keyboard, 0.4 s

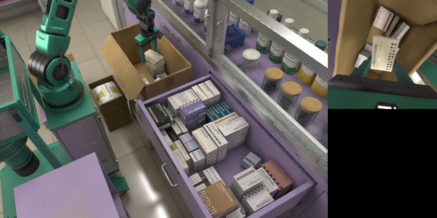R -155 911 1149, -7 99 13, -71 4 -70, 73. Camera 1617, -6 77 64, 100 8 0

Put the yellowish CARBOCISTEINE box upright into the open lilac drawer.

> d45 r47 s72 e3 x3
